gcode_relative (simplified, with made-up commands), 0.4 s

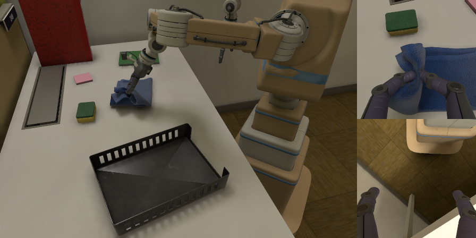R 335 -154 72, 0 0 -100, 0 100 0, 126, tips 0 -74 146, 0 74 147. L 538 364 90, 45 28 -85, 54 -84 0, 3, tips 0 11 144, 0 -9 143. Camera -76 1031 672, 39 -67 -64, -86 -50 0

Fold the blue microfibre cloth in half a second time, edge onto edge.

T1 G91 G1 X0.2 Y-0.4 Z-0.1
T2 G91 G1 X40.4 Y-62.9 Z0.3 A0.0 B0.0 C0.0 S0.0
